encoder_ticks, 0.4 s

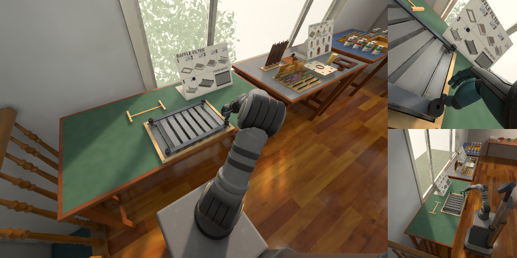R joints 63 31 15 99 33 24 -64, 432 -342 55, -1 0 -100, 96 -27 -1, 27, tips 18 24 103, 20 64 105, 6 64 106. Torso joints 483. Base. Camera 7 119 651, 56 -33 -76, -51 -86 0
2768,2399,2223,3176,2427,2324,1323,27,18,24,103,20,64,105,6,64,106,483,0,0,2048

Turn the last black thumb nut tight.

2868,2388,2297,3211,2450,2384,1160,37,9,14,105,20,63,105,6,64,106,483,0,0,2048
